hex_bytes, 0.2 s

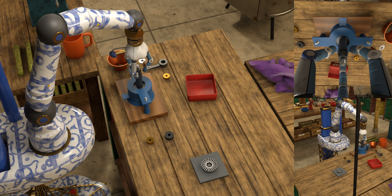R -104 1323 1345, 0 100 1, 22 -1 97, 36, tips 0 -26 146, 22 13 146, -22 13 147. Base. Camera 2295, -4 74 67, 100 5 0

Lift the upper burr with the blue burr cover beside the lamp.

7F580086A800800800E398008788007967CB80086A7C8800800800800
